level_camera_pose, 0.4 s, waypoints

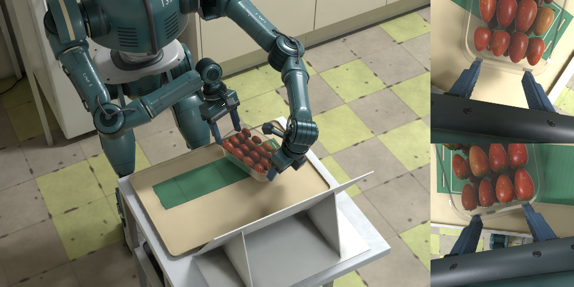R -19 1481 1454, 23 94 -25, -72 -1 -70, 65. L 122 1477 1310, -24 94 26, 72 -1 70, 65. Base. Camera 2326, -3 72 69, 100 4 0
R495870613523594475428499430065 L531869577476594526572499570065 B500500500

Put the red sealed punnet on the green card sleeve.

R506872624517594469412500452064 L529871581484593532588499547064
